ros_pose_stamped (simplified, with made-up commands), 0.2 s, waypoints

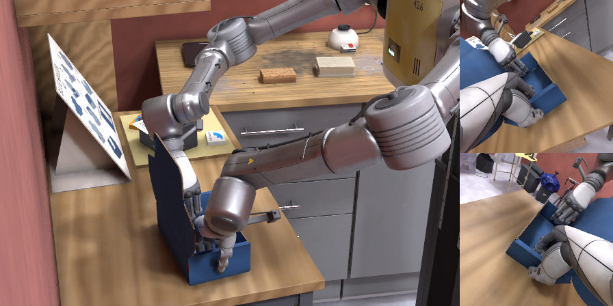R 631 3 30, 2 -10 -99, -15 98 -11, 19, tips 16 34 133, 24 69 135, 6 69 134, -11 68 131. L 610 206 36, 0 0 -100, -8 100 0, 3, tips 17 -42 133, 24 -62 135, 6 -62 134, -12 -62 131. Base. Camera 896 1332 911, -23 -85 -47, -96 27 -1
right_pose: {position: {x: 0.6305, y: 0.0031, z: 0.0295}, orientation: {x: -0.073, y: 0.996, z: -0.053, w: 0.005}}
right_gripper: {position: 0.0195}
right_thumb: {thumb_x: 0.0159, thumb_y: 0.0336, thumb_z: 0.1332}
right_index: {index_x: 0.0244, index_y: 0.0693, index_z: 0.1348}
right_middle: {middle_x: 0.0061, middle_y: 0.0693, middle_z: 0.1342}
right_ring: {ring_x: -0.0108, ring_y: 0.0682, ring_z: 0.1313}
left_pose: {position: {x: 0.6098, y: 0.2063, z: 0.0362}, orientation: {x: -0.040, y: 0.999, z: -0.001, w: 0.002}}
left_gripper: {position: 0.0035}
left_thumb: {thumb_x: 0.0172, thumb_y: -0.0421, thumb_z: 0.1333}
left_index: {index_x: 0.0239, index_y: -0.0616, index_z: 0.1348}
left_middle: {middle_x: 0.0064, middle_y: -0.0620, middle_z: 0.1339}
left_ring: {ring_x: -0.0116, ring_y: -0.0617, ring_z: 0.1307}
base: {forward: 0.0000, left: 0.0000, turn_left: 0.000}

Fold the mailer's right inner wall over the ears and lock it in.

right_pose: {position: {x: 0.6312, y: 0.0011, z: 0.0285}, orientation: {x: -0.074, y: 0.996, z: -0.051, w: 0.004}}
right_gripper: {position: 0.0000}
right_thumb: {thumb_x: 0.0194, thumb_y: 0.0652, thumb_z: 0.1197}
right_index: {index_x: 0.0224, index_y: 0.0523, index_z: 0.1288}
right_middle: {middle_x: 0.0061, middle_y: 0.0613, middle_z: 0.1312}
right_ring: {ring_x: -0.0108, ring_y: 0.0662, ring_z: 0.1313}
left_pose: {position: {x: 0.6094, y: 0.2071, z: 0.0300}, orientation: {x: -0.041, y: 0.999, z: 0.001, w: 0.001}}
left_gripper: {position: 0.0000}
left_thumb: {thumb_x: 0.0102, thumb_y: -0.0701, thumb_z: 0.1203}
left_index: {index_x: 0.0220, index_y: -0.0430, index_z: 0.1265}
left_middle: {middle_x: 0.0060, middle_y: -0.0544, middle_z: 0.1305}
left_ring: {ring_x: -0.0115, ring_y: -0.0571, ring_z: 0.1289}
base: {forward: 0.0002, left: 0.0000, turn_left: 0.000}
